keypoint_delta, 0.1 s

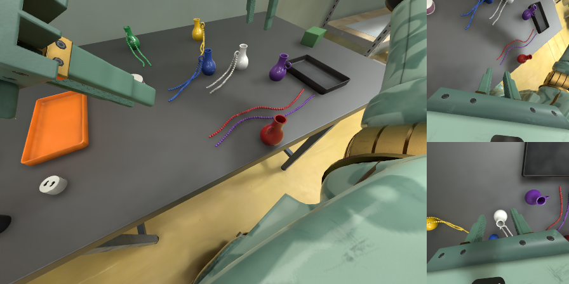R 128 146 510, 7 100 7, 65 1 -76, 54. L -92 105 134, 45 79 43, 89 -33 -33, 25. Camera 269, 0 83 55, 100 0 0

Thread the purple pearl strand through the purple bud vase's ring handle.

R508497506502500501502500501 L510506504502499500502498501
